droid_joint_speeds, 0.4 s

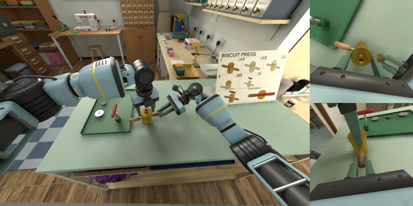R joints 79 16 -40 67 -81 87 -76, 554 -24 42, -28 83 -48, 95 32 0, 19. L joints 117 18 -88 87 88 -91 -86, 531 46 82, 0 0 -100, 42 -91 0, 59. Torso joints 368. Base. Camera 209 1 471, 70 1 -71, 1 -100 0

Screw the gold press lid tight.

[-0.01, 0.00, 0.00, -0.01, 0.00, 0.00, -0.01, 0.94, -0.01, 0.01, 0.00, 0.00, 0.00, 0.02, -2.07, 0.56, 0.005, 0.000, 0.000, 0.000]
